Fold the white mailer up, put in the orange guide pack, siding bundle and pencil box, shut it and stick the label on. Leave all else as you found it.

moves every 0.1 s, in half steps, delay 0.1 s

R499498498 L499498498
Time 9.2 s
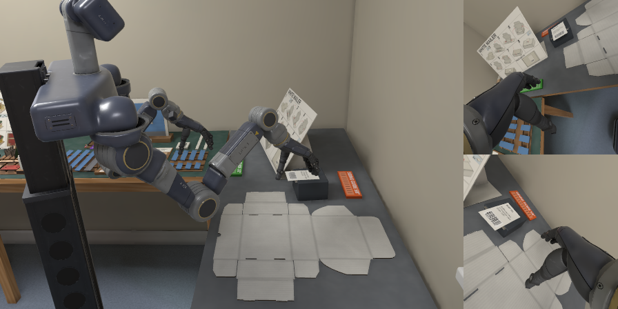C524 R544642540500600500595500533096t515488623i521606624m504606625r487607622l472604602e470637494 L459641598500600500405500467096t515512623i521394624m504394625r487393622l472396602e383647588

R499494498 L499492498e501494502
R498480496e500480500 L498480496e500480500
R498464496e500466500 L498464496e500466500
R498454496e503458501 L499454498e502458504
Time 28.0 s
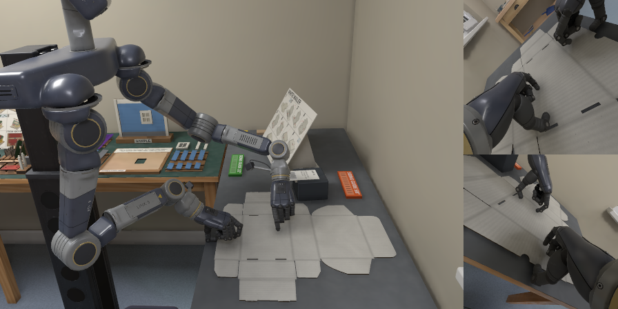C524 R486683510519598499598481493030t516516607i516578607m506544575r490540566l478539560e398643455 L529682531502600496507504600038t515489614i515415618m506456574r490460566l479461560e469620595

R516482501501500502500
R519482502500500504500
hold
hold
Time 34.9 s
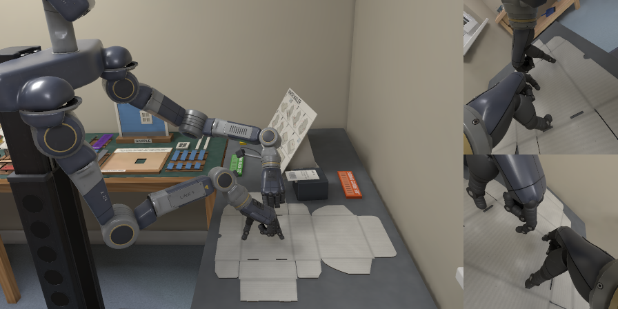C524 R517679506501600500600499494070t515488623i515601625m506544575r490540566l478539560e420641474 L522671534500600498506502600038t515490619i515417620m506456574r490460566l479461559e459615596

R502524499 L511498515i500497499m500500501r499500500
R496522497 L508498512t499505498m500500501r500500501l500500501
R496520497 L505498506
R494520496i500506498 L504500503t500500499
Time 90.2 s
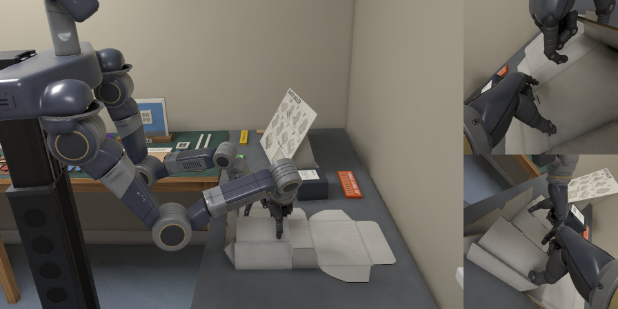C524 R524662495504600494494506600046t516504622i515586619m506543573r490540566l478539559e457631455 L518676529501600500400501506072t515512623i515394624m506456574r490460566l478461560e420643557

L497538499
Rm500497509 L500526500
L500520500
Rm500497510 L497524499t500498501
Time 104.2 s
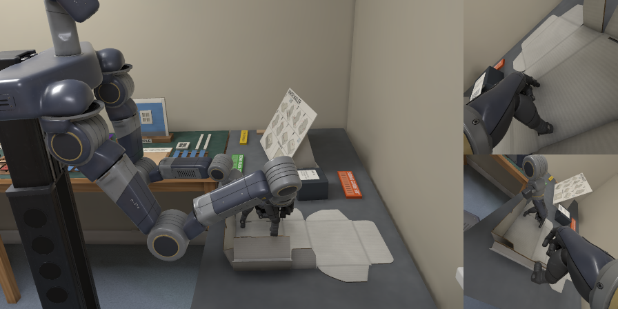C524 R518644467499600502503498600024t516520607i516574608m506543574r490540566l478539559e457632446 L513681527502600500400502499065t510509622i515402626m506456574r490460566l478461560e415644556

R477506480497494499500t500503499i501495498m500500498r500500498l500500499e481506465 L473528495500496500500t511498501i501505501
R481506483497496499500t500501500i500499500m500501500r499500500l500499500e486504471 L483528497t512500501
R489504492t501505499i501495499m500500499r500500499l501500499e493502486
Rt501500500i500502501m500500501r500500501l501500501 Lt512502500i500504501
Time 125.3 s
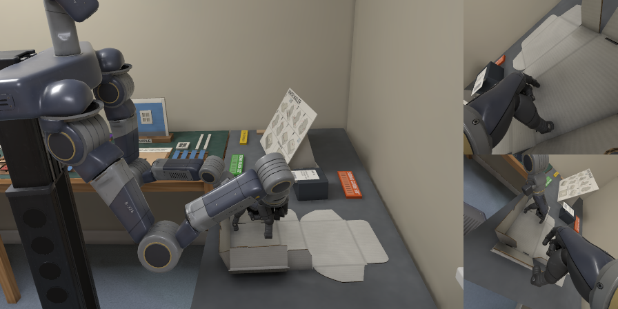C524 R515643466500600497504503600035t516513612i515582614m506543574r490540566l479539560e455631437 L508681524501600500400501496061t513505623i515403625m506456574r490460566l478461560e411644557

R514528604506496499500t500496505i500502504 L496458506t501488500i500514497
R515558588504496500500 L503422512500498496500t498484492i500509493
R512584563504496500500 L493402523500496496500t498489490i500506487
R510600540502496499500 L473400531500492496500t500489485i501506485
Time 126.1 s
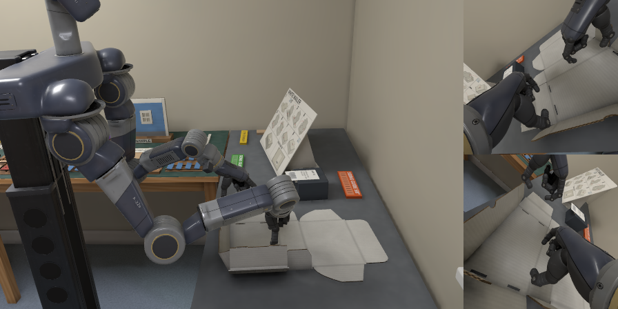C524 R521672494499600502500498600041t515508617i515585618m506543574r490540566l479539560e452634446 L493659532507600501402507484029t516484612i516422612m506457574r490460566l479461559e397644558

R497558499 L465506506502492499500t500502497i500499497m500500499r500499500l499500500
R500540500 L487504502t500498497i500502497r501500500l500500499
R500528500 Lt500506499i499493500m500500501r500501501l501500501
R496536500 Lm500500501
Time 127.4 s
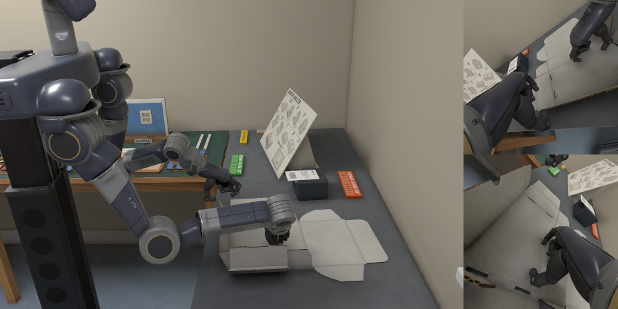C524 R521682494501600500500500600042t517507616i515584618m506543574r490540566l479539560e452635447 L486661533508600502403508479029t516484607i516422608m506457574r490460566l478461560e391643558

L515558499
L522552500
Rt493502502i500503501 L527538501
L533516500
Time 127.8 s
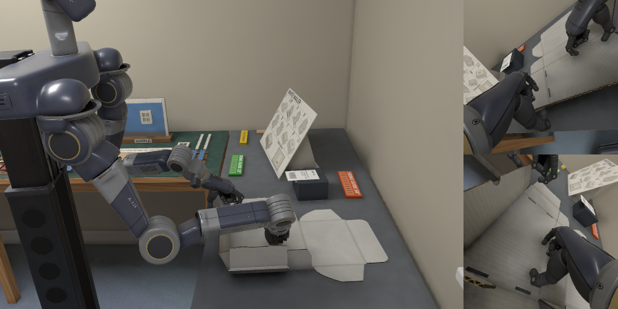C524 R521682494501600500501500600042t517507616i515584618m506543574r490540566l479539560e452635447 L489672533508600502402508479029t516484607i516422608m506457574r490460566l478461560e391643558

Rt492503502 L536498501
Ri500503502 L529494501
Rt492504502i500504502 L517496503
Rt491504502 L500492509
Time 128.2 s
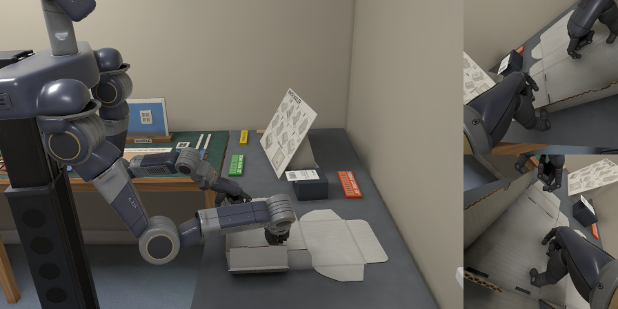C524 R521682494501600500501500600042t517507617i515584618m506543574r490540566l479539560e452635447 L494672533508600502403508479030t516484607i516422608m506457574r490460566l478461560e396644557

Rt491505502 L485482520
L479474543500486500500
Rt491505501i500505501 L477470564500470500500
L475482569500458500500
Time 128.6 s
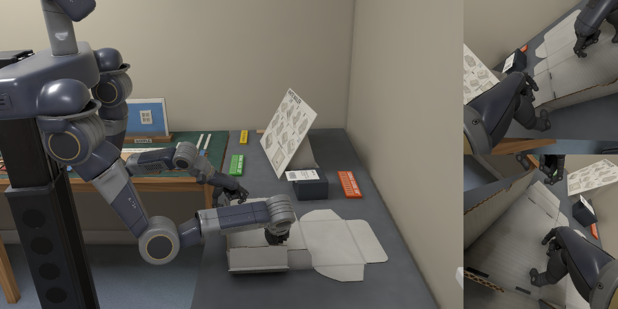C524 R521682494501600501501499600041t516508617i515585618m506543574r490540566l479539560e452635447 L490667540508600503404509472030t516484607i516422608m506457574r490460566l478461560e390643557

Rt490506501 L476496567501450502500
L483502552501456502500
L490502536500468500500
L498504519501484502500
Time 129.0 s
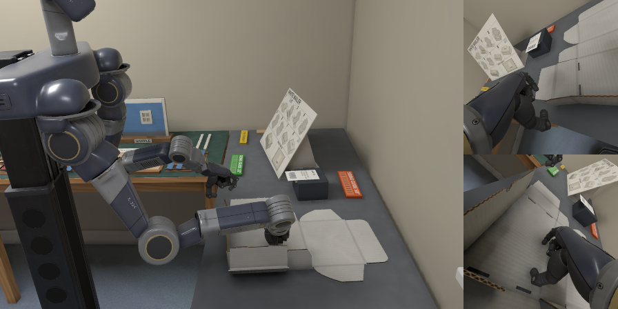C524 R521682493501600501501499600041t516509617i515585618m506543574r490540566l479539560e451635447 L484665553507600505419509443030t516484607i516422608m506457574r490460566l478461560e388642557

L505504506501494502500
Rt490506501
hold
hold
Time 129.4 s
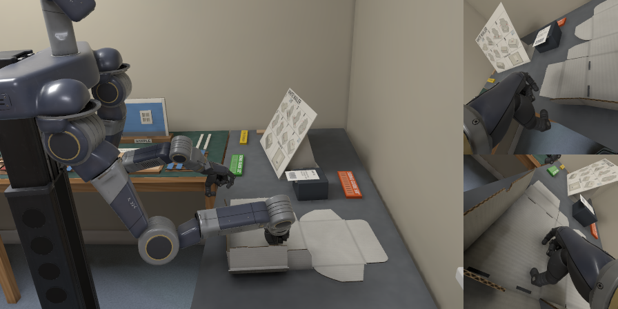C524 R521682493501600501501499600041t516509617i515585618m506543574r490540566l479539560e451635447 L483665555507600505422509438030t516484607i516422608m506457574r490460566l478461560e388642557

Rt489506501
hold
L510504502
L512506503
Ri501504501
hold
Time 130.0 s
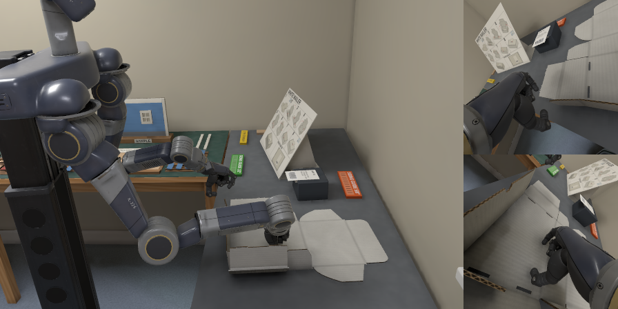C524 R521682493501600501502499600041t516509617i515585618m506543574r490540566l479539560e451635447 L484665555507600505422509438030t516484607i516422608m506457574r490460566l478461560e389643557

hold
L511526499499502503500
Rt489507501 L517550499
L528564498500504500500
L540564496500508500500
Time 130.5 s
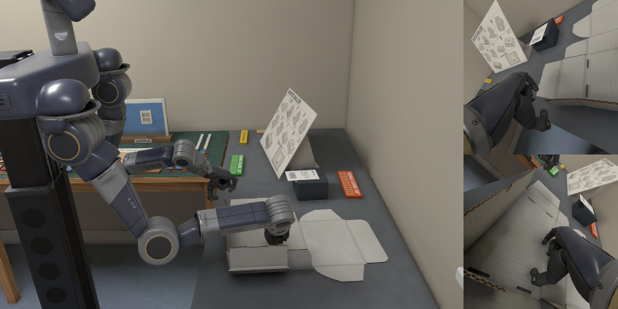C524 R521682493501600501502499600041t515509617i515586618m506543574r490540566l479539560e451635447 L486672555506600505421508439030t516484607i516422608m506457574r490460566l478461560e389643556

L550540498500514500500
Rt488507501 L555514500500522500500
L557506495500530500500
L557508489500536500500
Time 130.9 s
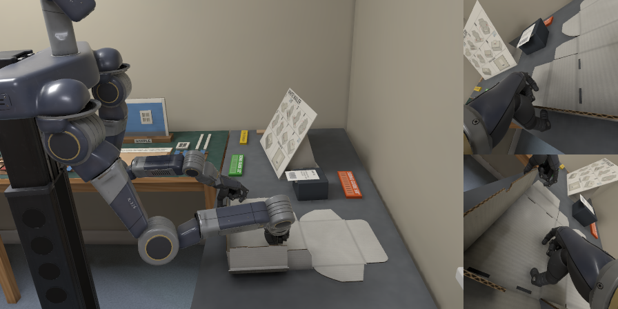C524 R521682494501600501502499600040t514509616i515585618m506543574r490540566l479539560e451635447 L496679554507600504413508451030t516484607i516422608m506457574r490460566l478461560e395644556

Rt492506501i501505501 L550508480500546500500
Rt496504501 L544508472498556501500
Rt499503502 L539508466498558501500
Rt501502502 L534506460500558500500
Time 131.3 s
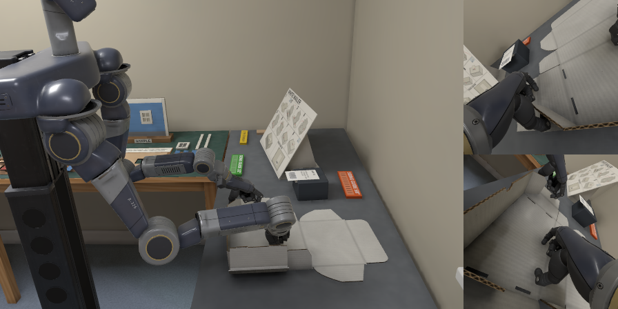C524 R521682494502600502501498600037t507513616i516585618m506543574r490540566l479539560e452635447 L506680549507600501401507486030t516484607i516422608m506457574r490460566l478461560e401644556

Rt503501502 L528506456501560502500
Rt504500502i499506502 L522508452499560503500t501500499
R493540499t505500502i498506502 L516508450496560506500
Rt507500502 L509506449497560508500
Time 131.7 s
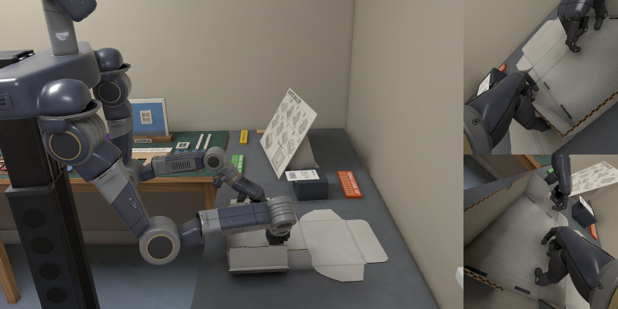C524 R521682494502600502500498600037t508512616i517585618m506543574r490540566l479539560e452635447 L511681539506600498405506530029t516484607i516422608m506457574r490460566l478461560e410644556

Rt508499502 L502506448498558510500
Rt509499502i497507502 L496508449496558511500
Rt510499502 L488506451494558512500
Rt511499502i497506502 L480504454492558511500
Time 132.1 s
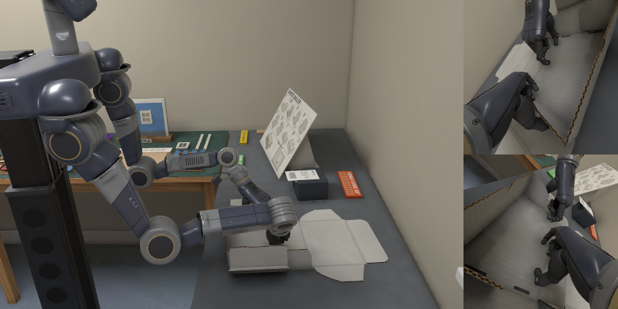C524 R522682494502600503499497600038t509512615i516585618m506543574r490540566l479539560e452634447 L511682529498600495424501565029t516484607i516422608m506457574r490460566l478461560e419643558

Rt512499502i497505502 L474502455492558511500
Ri497503501 L470502459491558509500t500501500
Rt513500501 L463502464492556506500
Rt514499501i497502501 L461504470491550504500
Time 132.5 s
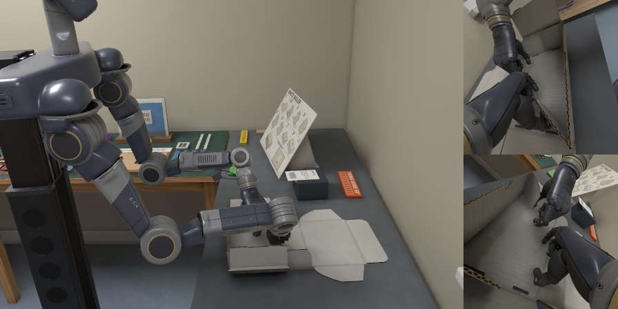C524 R522682494502600503498497600040t510511615i515588619m506543574r490540566l479539560e452634446 L503682518487599493465502593029t516484607i516422608m506457574r490460566l478461560e430640559

Rt514499501i497501501 L465504477493540503500
Rt514498501i497500501 L473502484495528503500
Ri497499501 L485502492
Rt513497501 L497502499500502500500
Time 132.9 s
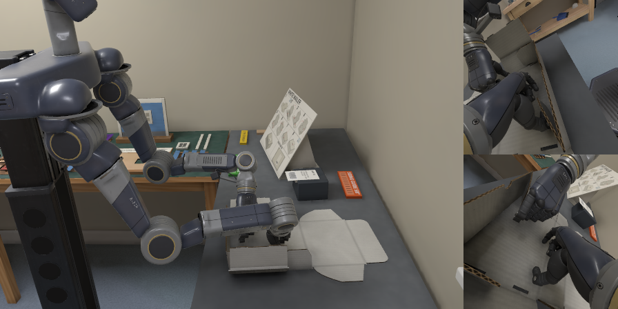C524 R522682494502600503498497600039t514513615i515589618m506543574r490540566l479539560e452634446 L496682513483598492491506599030t516484607i516422608m506457574r490460566l478461560e432640558

Ri497498501 L503502501500500500500
hold
Rt510496502i498497501
Rt508496502 L504502505
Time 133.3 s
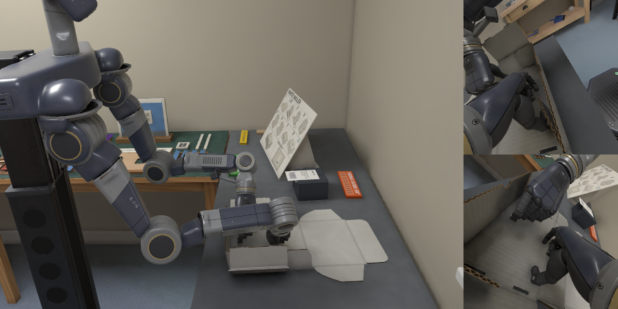C524 R522682494502600503498497600039t517512615i514588618m506543574r490540566l479539560e452634447 L496682513483598492491506599030t516484607i516422608m506457574r490460566l478461560e432640558

Rt506496502i498497501 L524500517502496499500
Rt505497502i499497501 L542498533501494497500
Rt504497502i499496501 L545496554499496489500
R491542495t503497502 L540496570500498482500
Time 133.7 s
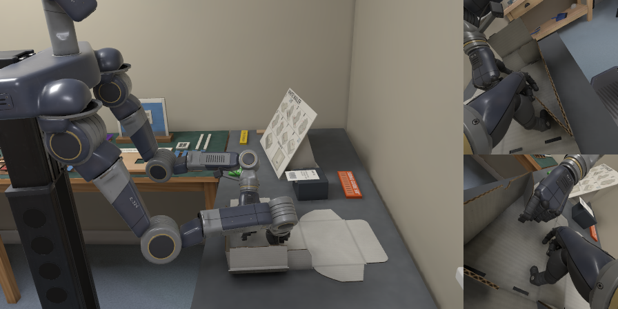C524 R522682494501600503498497600039t518511615i514587618m506543574r490540566l479539560e452634447 L502682518486599492489506599030t516484607i516422608m506457574r490460566l478461560e436638560

Rt502497502 L539494577500496480500
Rt501497502i499496501 L546492573498494481500e507494528
Rt501497502 L570492569494494487500e539478530
Rt500497502i500495501 L593490564492494493500
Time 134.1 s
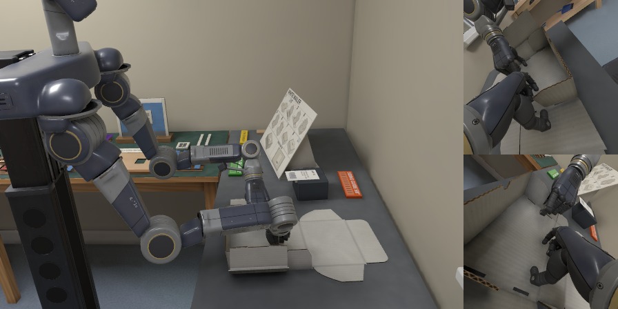C524 R521682494502600503499497600039t518511615i514587618m506543574r490540566l479539560e452634447 L510680533499600491487509599030t516484607i516422608m506457574r490460566l478461560e436637564

L597490565490494498500
Rt500497502 L588494564491494500500
R492544493t499497502 L566514542495496498500
Ri501495502 L543534511
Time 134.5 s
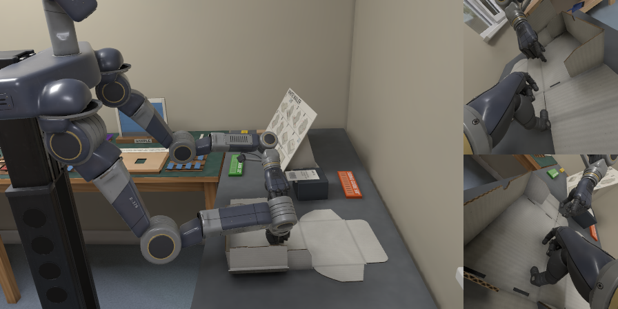C524 R521682495501600503499497600039t517511615i514586618m506543574r490540566l479539560e452634447 L531678549503599483483517597030t516484607i516422608m506457574r490460566l478461560e457622571

Rt498498502 L521536497
Ri501494502 L506526495
Rt497498502 L501516497
hold
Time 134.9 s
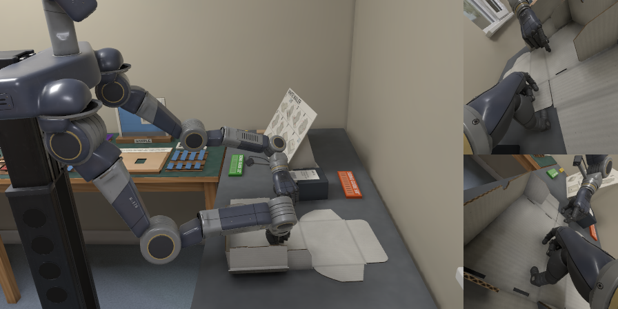C524 R521682495501600503500497600039t517511615i514586618m506543574r490540566l479539560e452635447 L535684549504598483483517597030t516484607i516422608m506457574r490460566l478461560e462617571

Rt496498502
hold
hold
Rt496498502 L501504493
Ri502493501 L502504486
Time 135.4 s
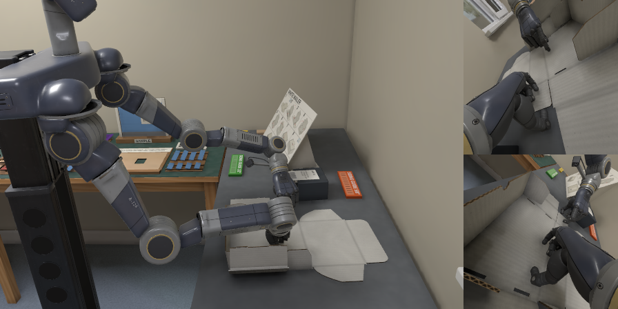C524 R521682495501600503500497600039t517511615i514586618m506543574r490540566l479539560e452635447 L535684548504599484482517597030t516484607i516422608m506457574r490460566l478461560e461617570

Rt495498501 L501504484
L501502488t499500500
L501502488
R492544493t495500502
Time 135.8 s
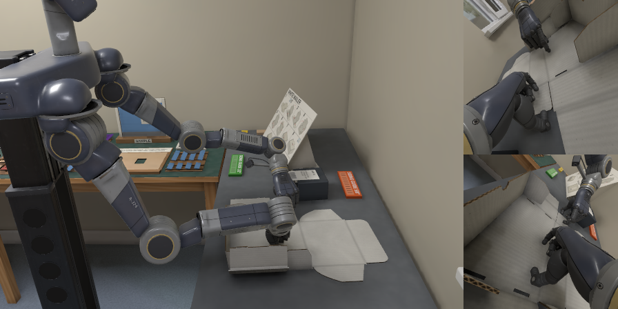C524 R521682495501600503501497600040t517510614i514586618m506543574r490540566l479539560e452635447 L535684547504599484482517597031t515486607i516422608m506457574r490460566l478461560e461618570

Rt495500502i502493502 L503498492t500497499
L503492492
L502484490t501496499
Rt495501501 L501482488501500502500t501496498
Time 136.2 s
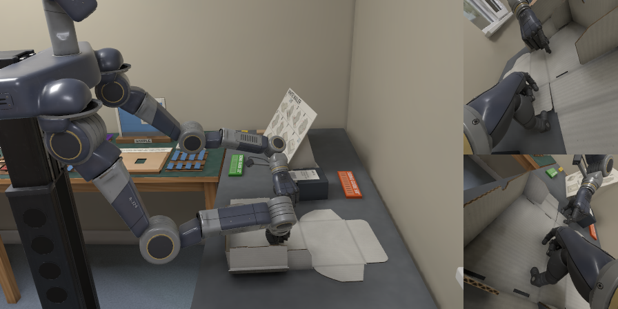C524 R521682495501600503501497600040t517510615i515586618m506543574r490540566l479539560e452635447 L535682547504599484482517597032t515486608i516422608m506457574r490460566l478461560e460619570

Ri503493501 L502480486506500504500
L503478483511500504500t501495498
L501474475515500504500t501496498
L501472469520500504500
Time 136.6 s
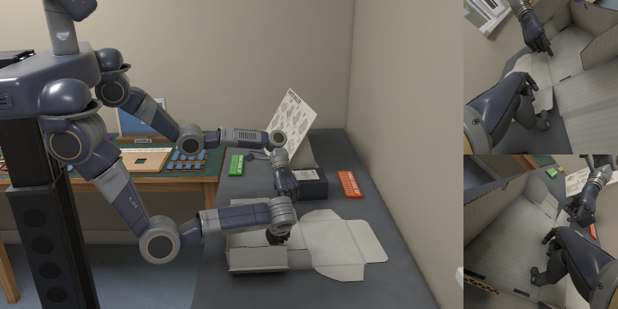C524 R521682495501600503501497600039t517510615i515586618m506543574r490540566l479539560e452635447 L535676545502600492482509598030t516484607i516422608m506457574r490460566l478461560e459621569

L502474462520500506500
L500478458518500505500
L501482455505500502500
Rt494501501 L500486453494500501500t500498499
